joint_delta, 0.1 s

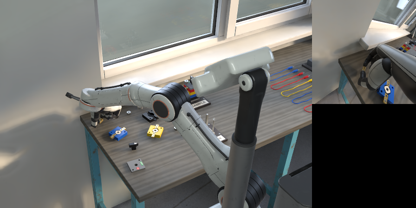R joints -21 46 73 -66 59 95, 827 151 14, 22 7 -97, 55 -84 7, 9, tips 24 44 155, 25 86 157, 9 62 96, -14 57 86, -30 57 77. Torso joints 348. Base. Camera -514 642 1128, 70 -41 -59, -50 -86 0

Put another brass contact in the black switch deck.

R541423594529396421491t501510496i502490495m500500496r500501496l500501497 B500500500
